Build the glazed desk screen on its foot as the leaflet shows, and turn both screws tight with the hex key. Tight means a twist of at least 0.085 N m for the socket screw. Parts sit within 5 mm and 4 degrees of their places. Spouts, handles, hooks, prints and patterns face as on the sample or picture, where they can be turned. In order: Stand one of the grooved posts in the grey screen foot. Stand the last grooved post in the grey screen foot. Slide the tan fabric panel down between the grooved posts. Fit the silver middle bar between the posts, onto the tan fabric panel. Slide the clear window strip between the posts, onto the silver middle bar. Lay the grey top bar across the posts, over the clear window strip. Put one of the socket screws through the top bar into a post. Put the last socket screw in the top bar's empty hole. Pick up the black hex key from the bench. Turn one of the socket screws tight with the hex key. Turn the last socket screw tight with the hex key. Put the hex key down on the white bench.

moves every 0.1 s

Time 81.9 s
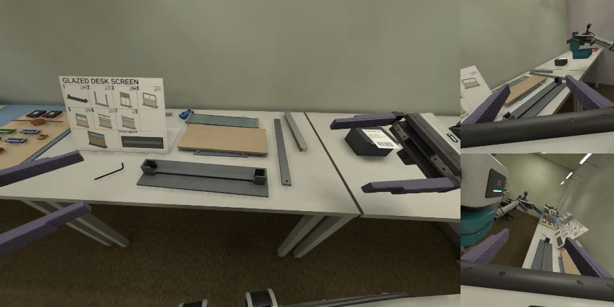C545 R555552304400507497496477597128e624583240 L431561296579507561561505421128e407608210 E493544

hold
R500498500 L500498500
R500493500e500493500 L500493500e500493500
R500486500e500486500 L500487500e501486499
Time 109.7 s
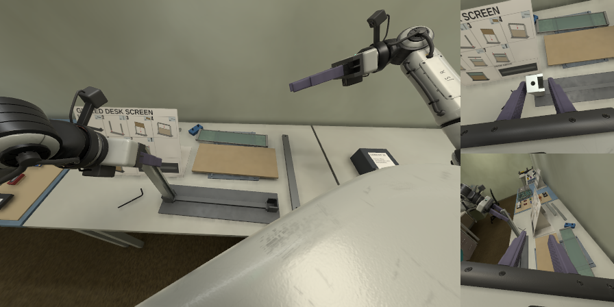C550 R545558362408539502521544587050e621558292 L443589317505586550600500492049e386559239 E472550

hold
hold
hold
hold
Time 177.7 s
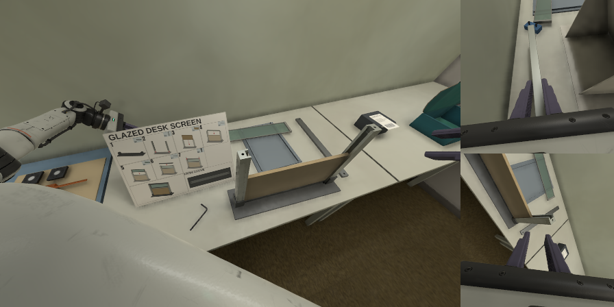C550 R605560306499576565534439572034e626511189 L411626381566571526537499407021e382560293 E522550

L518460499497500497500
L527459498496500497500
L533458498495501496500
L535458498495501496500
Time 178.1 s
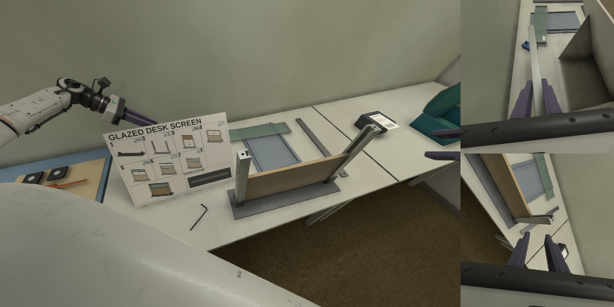C550 R605560306499576565534439572034e626511189 L423608380569570521537491407021e378553291 E522550

L536458497495501496500
L536459496494502496500
L538461494494502496500
L541463493493501496500
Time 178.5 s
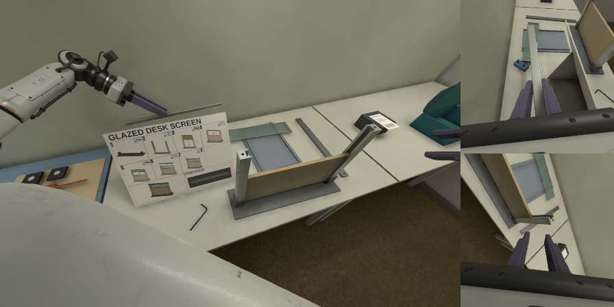C550 R605560306499576565534439572034e626511189 L440590378572568513534481408021e380551294 E522550

L542466491493501497500
L544470489493502497500
L546474486492503496500
L547479483491503497500
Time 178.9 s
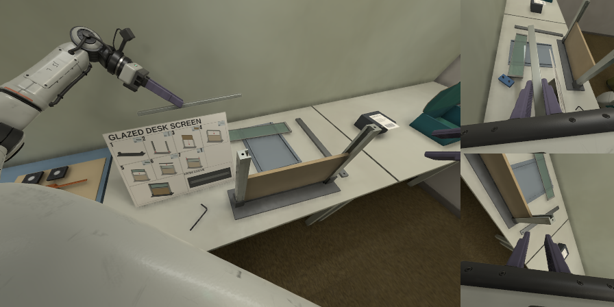C550 R605560306499576565534439572034e626511189 L459577373575566502530469410021e386551301 E522550

L548484480491502498500e513501513
L548487477491502498500e513500513
R499500500 L547489475491503498500
R494500500501498501500 L546492472491503498500
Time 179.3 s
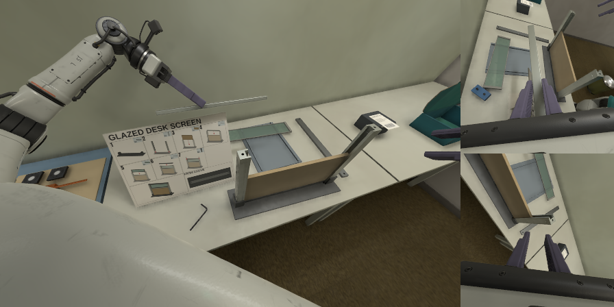C550 R605560306498576565533439572034e625511189 L481572362575565490527456414021e392552307 E522550

R487499501501495503500 L546493470491503498500
R476497501501490505500 L544493468490503499500
R466496502501486506500 L543492467490503500500
R460496502501484507500 L542492466490503500500
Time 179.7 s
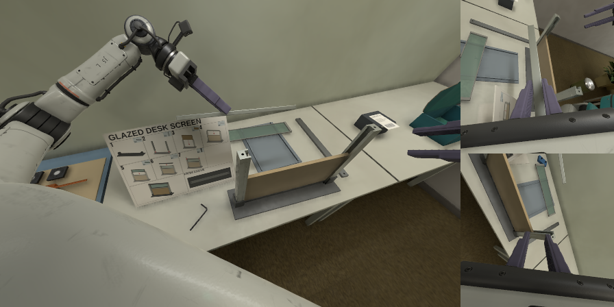C550 R595559306485574565527440575034e626511190 L498570349575563479524445420021e400554312 E522550

R457496501501483508500 L541492465490503500500
R457495500502483509500 L540490464491503499500
R457495500502483509500 L540490463491503500500
R457495500502483508500 L539490463490503500500
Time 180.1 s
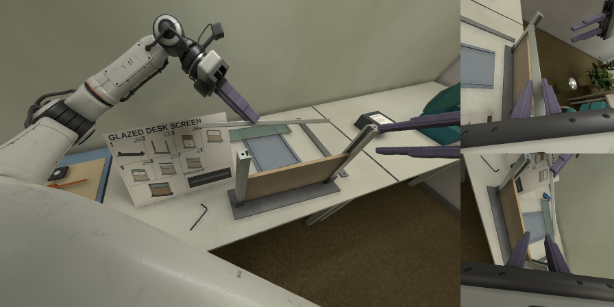C550 R573557307457569558513441579034e626510195 L519565331573559465521433429021e410556318 E522550

R458495500501483508500 L538489464490502500500
R460495500501484508500 L535489464491502501500
R464495499501485508500 L532489466492502500500
R473496499501489506500 L524492474494502500500
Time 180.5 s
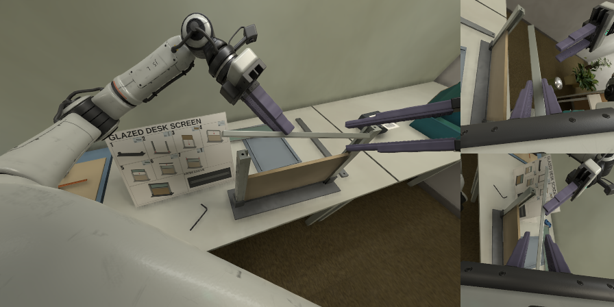C550 R557554307437562547501440580034e627509205 L534561316571555455520424438021e421556322 E522550

R482497499501493504500 L515495484496501500500
R491498499501496502500 L506497493
L501499498
hold
hold
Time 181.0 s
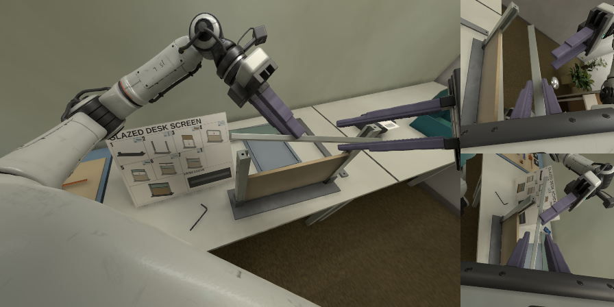C550 R554554307434560544498440580034e627510208 L536560313570554454520423440021e425556323 E522550

hold
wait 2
R499502502 L500499500499500499500
R496505504
R493508506501501500500
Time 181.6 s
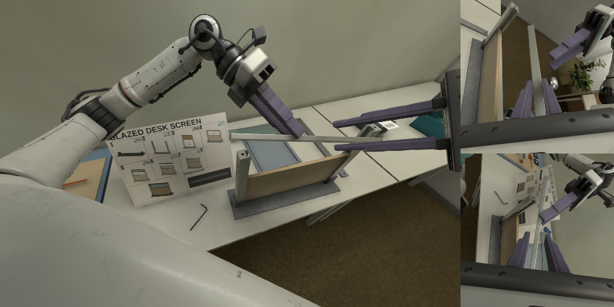C550 R552555308434560544498439580034e627509209 L536560313570553453519422440021e425557323 E522550

R490511508501502501500
R489513509
R488513509501501500500
R489511508501501500500
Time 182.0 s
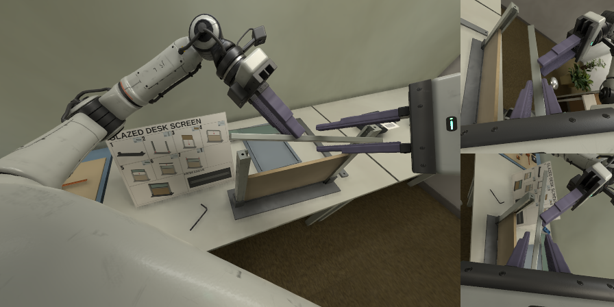C550 R547561312434559547500438579034e626508214 L536560313570553453519422440021e425557323 E522550

R491508506
R495505504
R498503503
hold
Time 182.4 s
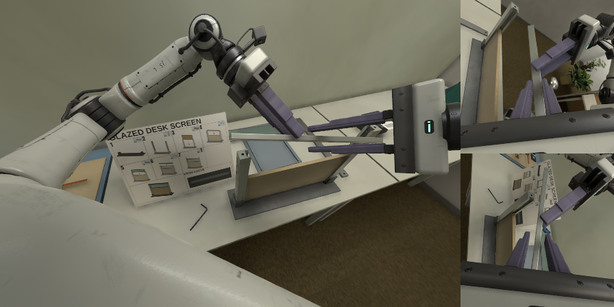C550 R545563314434559547501438579034e625508218 L536560313570553453519422440021e425557323 E522550

R499500500
R499500500500500500466
R500500500
hold
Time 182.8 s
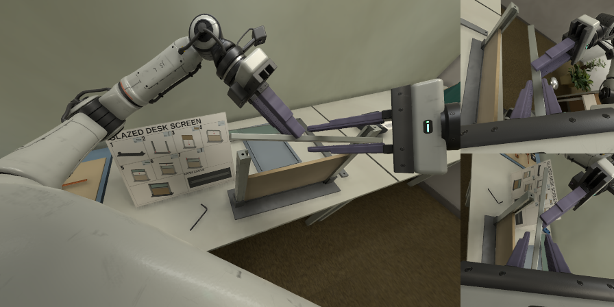C550 R545563314434559547501438579034e625508218 L536560313570553453519422440021e425557323 E522550

hold
hold
hold
L500500500500500500523
hold
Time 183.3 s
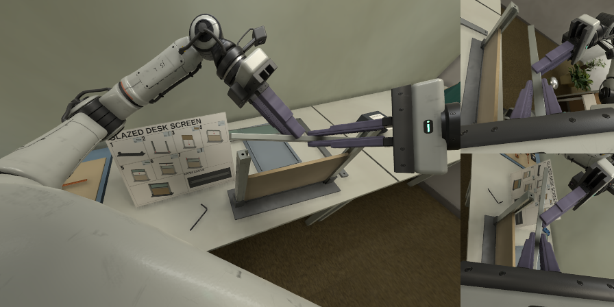C550 R545563314434559547501438579011e625508218 L536560313570553453519422440021e425557323 E522550

hold
hold
hold
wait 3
L497497502
